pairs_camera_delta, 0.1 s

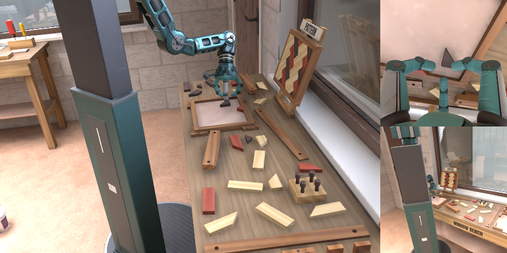R 160 -122 1494, 10 87 48, 18 -49 85, 36, tips 0 -27 137, 22 13 136, -23 13 137. Base. Camera 1479, -10 -87 -48

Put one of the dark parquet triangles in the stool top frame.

position x=+0 y=+1 z=+2 rotation rx=+0.1 ry=-0.2 rz=-0.1 grip=-1 thumb thumb_x=+0 thumb_y=+0 thumb_z=+0 index index_x=+0 index_y=+0 index_z=+0 middle middle_x=+0 middle_y=+0 middle_z=+0 | base forward=+0 left=+0 turn_left=+0.0
